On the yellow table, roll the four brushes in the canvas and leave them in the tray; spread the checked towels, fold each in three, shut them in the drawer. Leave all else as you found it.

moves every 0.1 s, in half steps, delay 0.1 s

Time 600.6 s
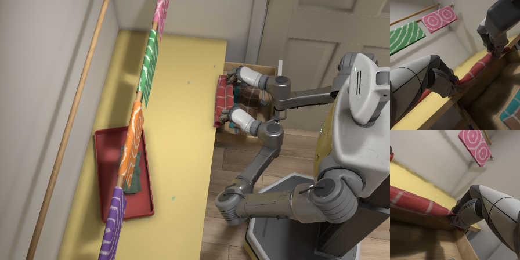C562 R543913524446579530431439538002t516537636i524555636m507556636r488552631e674897505 L538913481449579534566561456000t517459635i524443637m507442637r488446632e538881375

R523486503t504535485e519488504 L523486503500498500500t504467485
R522492507t504535485e521486509 L522492507t504467485
R522496513t504535485e520484516 L522496513498498499500t504467485
R522498522500498498500t504535485e519482520 L521498520498498499500t504467485
R521498526499498496500t504535485 L520496524500498498500t504467485
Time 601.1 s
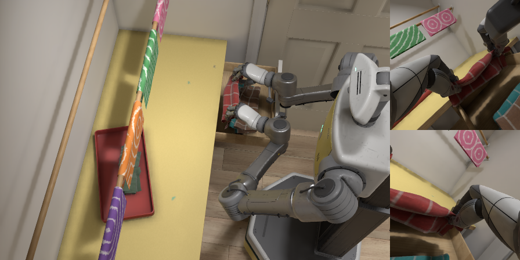C562 R548911527446579530431439538002t516537636i524555636m507556636r488552631e679893507 L543911483449580532567560457000t517459635i524443637m507442637r488446632e541882379

R520498524499498496500t504535485 L520498522500498498500t504467485
R517498521t504535485 L517498521499498496500t504467485
R514500515497500497500t504535485 L514502515497498495500t504467485
R511504514496500493500t504535485 L513504511497498495500t504467485
R511510512496500493500t504535485 L511510510497498495500t504467485
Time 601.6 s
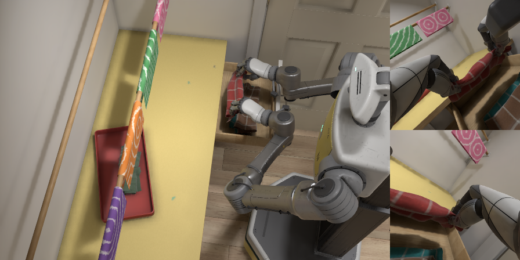C562 R553911533449581527428442539002t516537636i524555636m507556636r488552631e684888511 L548911489451582530570557457000t517459635i524443637m507442637r488446632e546884386

R511514510496500493500t504535485 L510514508496500493500t504467485e507500513
R510516506496500493500t504535485 L509516504496500493500t504467485e506500509
R507516502496500493500t504535486 L507518502496498493500t504467485e508502506
R506518501496502493500t504535486 L506518501497498495500t504467485
R506518499t504535485 L506518499497500495500t504467485
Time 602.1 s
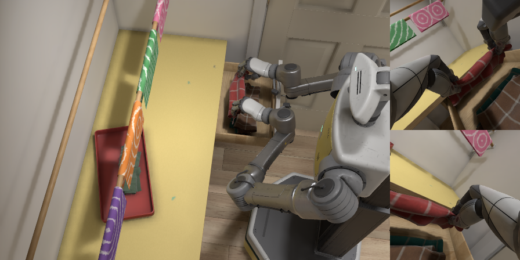C562 R555916535454585524425448540002t516536636i523555636m507555636r488552631e685885516 L550916491456586527574551456000t517459635i524443637m507442637r488446632e549885389

R506518499499500494500t504535485 L505518497497500495500t504467485
R506518499499500494500t504535485 L505520497497500495500t504467485
R506520499497500495500t504535485 L505520497497500495500t504467485
R505520497497500495500t504535485r500497499 L505520497497500495500t504467485
R504512499t504535485 L503512497t504467485
